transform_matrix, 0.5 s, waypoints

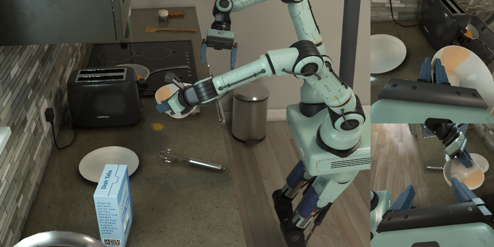R 388 25 259, 15 77 -62, 99 -9 14, 94. L 585 144 166, 61 -57 -55, -61 -78 13, 13. Camera 556 1459 924, -3 -85 -53, -100 5 -2
right matrix: -0.050 0.987 0.154 0.388 0.635 -0.087 0.767 0.025 0.771 0.136 -0.623 0.259; gripper: 0.094
left matrix: 0.507 -0.610 0.609 0.585 -0.253 -0.781 -0.571 0.144 0.824 0.135 -0.550 0.166; gripper: 0.013

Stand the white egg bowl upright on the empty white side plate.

right matrix: -0.051 0.987 0.154 0.387 0.635 -0.087 0.767 0.025 0.771 0.137 -0.622 0.259
left matrix: 0.570 -0.104 0.815 0.679 0.017 -0.990 -0.139 0.254 0.821 0.093 -0.563 0.161; gripper: 0.000
